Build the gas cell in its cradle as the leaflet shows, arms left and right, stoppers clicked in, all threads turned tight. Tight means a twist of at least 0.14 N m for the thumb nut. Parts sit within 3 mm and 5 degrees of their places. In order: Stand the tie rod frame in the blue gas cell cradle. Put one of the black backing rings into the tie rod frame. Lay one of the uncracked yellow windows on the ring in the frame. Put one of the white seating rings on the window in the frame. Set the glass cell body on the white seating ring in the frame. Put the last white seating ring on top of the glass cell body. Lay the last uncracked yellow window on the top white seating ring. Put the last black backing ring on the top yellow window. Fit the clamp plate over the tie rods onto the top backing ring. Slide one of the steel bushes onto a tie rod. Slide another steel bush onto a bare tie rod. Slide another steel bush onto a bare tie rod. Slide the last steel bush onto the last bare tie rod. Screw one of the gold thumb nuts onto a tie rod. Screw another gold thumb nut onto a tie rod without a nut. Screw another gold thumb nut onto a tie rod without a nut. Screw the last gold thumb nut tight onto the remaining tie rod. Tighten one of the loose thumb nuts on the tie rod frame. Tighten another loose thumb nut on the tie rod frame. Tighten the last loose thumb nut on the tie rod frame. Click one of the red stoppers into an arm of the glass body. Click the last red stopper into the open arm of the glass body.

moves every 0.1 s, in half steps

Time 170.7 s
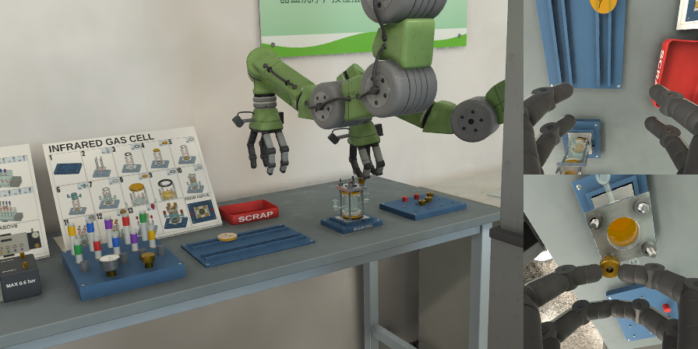C512 R564587612513599502481500598012t519486631i518514631m482505629r482494629e618546569 L499574607500600500455500589074t519545646i518455647m482455646r482545646e538531543

hold
R502500499t500505497i501493496m500495497r500505497
Rt500501500i500499500m500499500r500501500
Rt500499500i500501500m500501500r500499500
R501498497t500498500i500502500m500501500r500499500
R501496497t500497500i500503500m500502499r500498499
R504490499500498500500t500496500i500504500m500505500r500495500
R512476504500486500500t500492500i500509500m500514501r500487501
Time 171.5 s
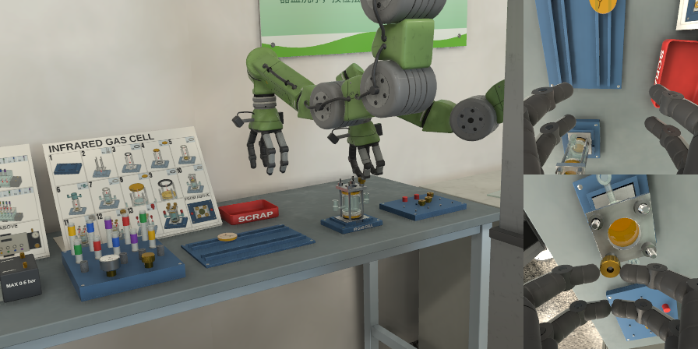C512 R564586612513599502480501598018t519483631i518517631m482508629r482491629e618545569 L498574607500600500455500589074t519545646i518455647m482455646r482545646e538531543

R523468511500468500500t500495499i500506500m500513501
R537476521500440500500i500503500r500491501
R551492531500416500500t500501500
R557504535500402500500
R557510535500400500500r500499500
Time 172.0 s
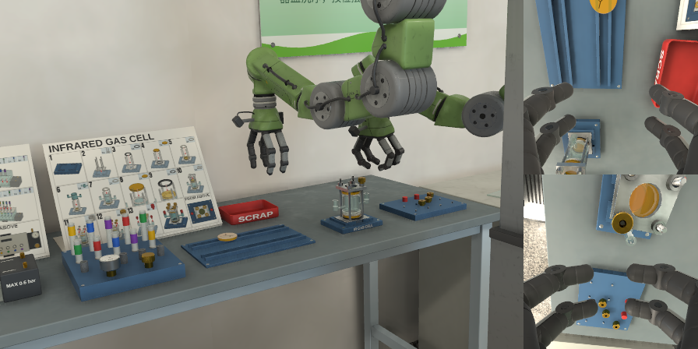C512 R574582618510599509430500572028t519478631i518522631m482521631r482479631e626544567 L498574607500600500455500589074t519545646i518455647m482455646r482545646e538531543

R554522532500400500500
R550534529502402499500
R548542528502402499500
R545542527502400499500
R545542527500400500500
